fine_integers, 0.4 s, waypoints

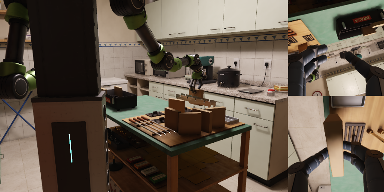R 584 -682 151, 9 5 -99, -56 83 0, 19, tips 0 -19 144, 12 18 146, -12 17 146. L 440 77 290, 53 -60 -60, 85 41 34, 33, tips 0 26 146, 12 -25 147, -12 -25 147. Base. Camera -955 -244 440, 98 -4 -20, -5 -100 -2
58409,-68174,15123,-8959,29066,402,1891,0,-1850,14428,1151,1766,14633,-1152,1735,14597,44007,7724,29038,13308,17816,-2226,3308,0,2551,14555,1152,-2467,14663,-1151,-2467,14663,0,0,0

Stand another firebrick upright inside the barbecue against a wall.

58290,-66929,25510,-8903,29094,462,423,0,349,13428,1151,-104,13872,-1152,-130,13838,43950,7801,29048,13298,17813,-2237,3312,0,2577,14560,1151,-2450,14618,-1152,-2450,14618,-8,-5,-1
